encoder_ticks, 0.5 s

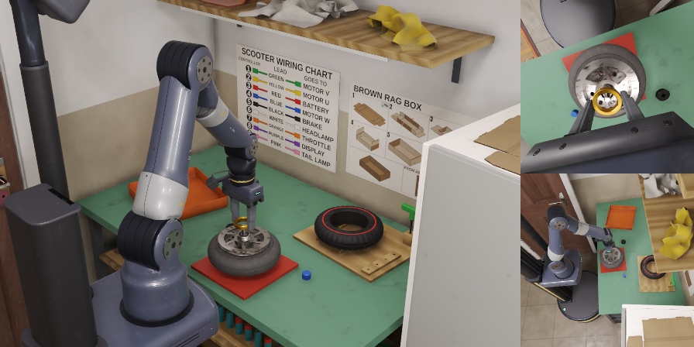R joints -16 31 105 0 44 -164, 419 104 150, 1 0 -100, 1 100 0, 49. Torso joints 552. Base. Camera -595 -1011 1060, 62 64 -45, 72 -70 -1
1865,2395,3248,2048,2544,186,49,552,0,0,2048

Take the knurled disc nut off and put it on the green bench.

1850,2475,3098,2050,2612,528,39,552,0,0,2048
